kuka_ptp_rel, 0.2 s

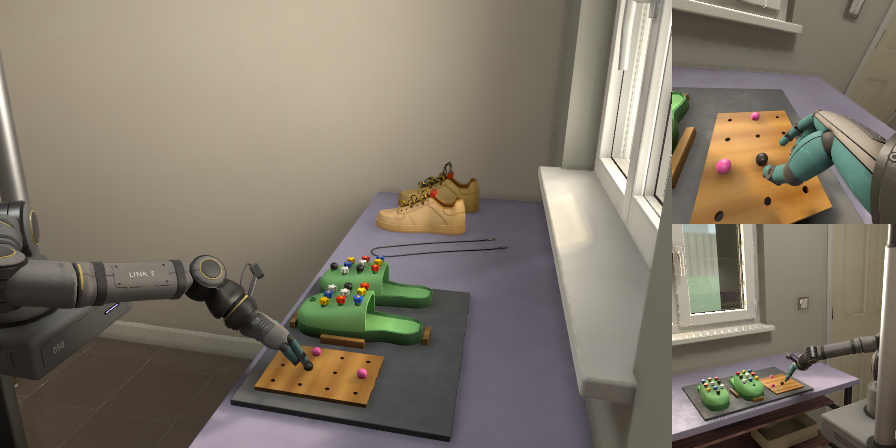R joints 56 86 78 108 -138 54 122, 603 48 54, 34 45 -82, 79 -61 0, 21, tips 13 15 105, 13 63 105, 5 36 62. Torso joints 559. Base. Camera 919 -798 617, -26 91 -33, 96 27 -1

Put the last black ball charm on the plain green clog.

PTP_REL {A1 -2.44, A2 1.15, A3 -0.80, A4 -2.19, A5 -1.23, A6 0.02, A7 0.78}
GRIP(14.7)
SET_thumb({thumb_x -0.1, thumb_y 5.6, thumb_z 0.4})
SET_index({index_x 0.9, index_y -5.3, index_z -0.1})
